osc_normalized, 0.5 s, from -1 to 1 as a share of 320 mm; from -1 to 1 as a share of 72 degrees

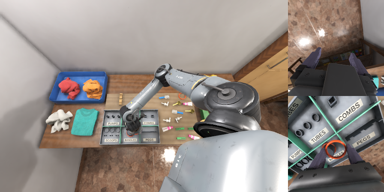R 302 -132 94, 0 0 -100, -100 -7 0, 65. L 300 400 179, 0 0 -100, 100 0 0, 94. Base. Camera 190 -53 930, 21 -38 -90, -87 -48 0

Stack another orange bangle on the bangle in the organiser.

[0.097, 0.083, -0.069, 0.000, 0.000, 0.000, -0.27, 0.000, 0.000, 0.000, 0.000, 0.000, 0.000, -1.00, 0.000, 0.000, 0.000]
